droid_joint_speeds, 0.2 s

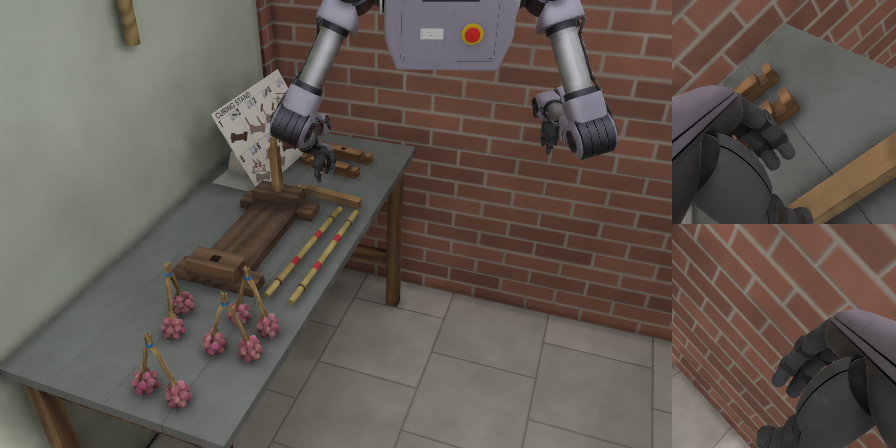R joints -38 19 124 7 -49 14, 280 -330 201, 0 0 -100, 100 0 0, 34, tips 15 22 124, 23 71 125, 5 71 125, -13 71 122, -33 72 109. L joints -33 24 103 40 -36 -30, 261 350 88, 0 0 -100, -91 41 0, 43, tips 15 -18 124, 23 -76 126, 5 -75 125, -13 -76 122, -34 -76 109. Torso joints 636. Base. Camera -1520 61 1121, 82 12 -56, 12 -99 -3

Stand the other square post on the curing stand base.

[0.00, -0.02, 0.00, 0.00, 0.00, -0.02, 0.65, 0.000, 0.000, 0.000, 0.000, 0.000, 0.000, 0.000, 0.000, 0.000, 0.000, 0.000, 0.000, 0.000, 0.000, 0.000, 0.24, -0.17, -0.56, 0.33, 0.21, -0.54, 0.56, 0.000, 0.000, 0.000, 0.000, 0.000, 0.000, 0.000, 0.000, 0.000, 0.000, 0.000, 0.000, 0.000, 0.000, 0.000, 0.001, 0.000, 0.000, 0.00]
